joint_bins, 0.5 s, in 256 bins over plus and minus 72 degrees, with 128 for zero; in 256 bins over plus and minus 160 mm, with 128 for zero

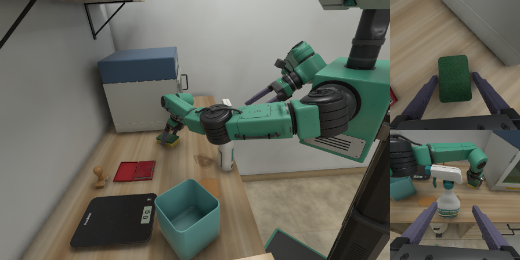R joints 74 23 -58 142 -132 96 60, 315 85 228, 62 54 -58, 66 -75 0, 80. L joints 74 29 -72 49 -122 64 33, 663 203 24, 46 9 -88, 20 -98 0, 80. Torso joints 796. Camera -11 706 536, 61 -62 -50, -73 -68 -6

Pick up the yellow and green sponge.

128 128 128 128 128 128 128 255 128 127 128 127 128 128 127 134 128
